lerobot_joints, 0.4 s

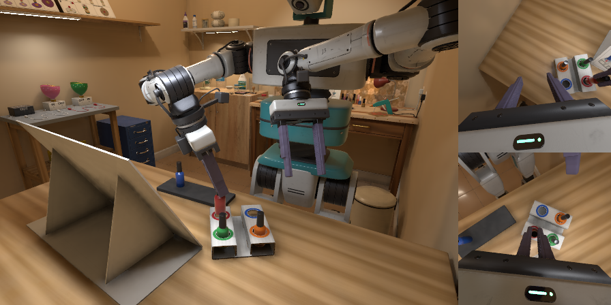R joints 72 29 -70 87 94 -97 -82, 444 -90 109, -26 23 -94, 67 74 0, 15. L joints 104 11 -103 127 81 -99 -32, 353 81 154, 40 29 -87, 55 -83 -2, 66. Torso joints 367. Camera 934 194 413, -83 -44 -35, -47 88 0
{"right_j1.pos": 71.5, "right_j2.pos": 29.3, "right_j3.pos": -70.0, "right_j4.pos": 86.7, "right_j5.pos": 93.5, "right_j6.pos": -96.9, "right_j7.pos": -81.5, "right_grip.pos": 12, "left_j1.pos": 103.9, "left_j2.pos": 10.8, "left_j3.pos": -102.6, "left_j4.pos": 127.0, "left_j5.pos": 80.7, "left_j6.pos": -99.5, "left_j7.pos": -32.0, "left_grip.pos": 51, "t1.pos": 366.7}

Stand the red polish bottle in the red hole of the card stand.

{"right_j1.pos": 69.7, "right_j2.pos": 29.3, "right_j3.pos": -70.7, "right_j4.pos": 86.4, "right_j5.pos": 92.0, "right_j6.pos": -95.3, "right_j7.pos": -82.4, "right_grip.pos": 0, "left_j1.pos": 103.9, "left_j2.pos": 10.8, "left_j3.pos": -102.6, "left_j4.pos": 127.0, "left_j5.pos": 80.7, "left_j6.pos": -99.5, "left_j7.pos": -32.0, "left_grip.pos": 51, "t1.pos": 366.7}
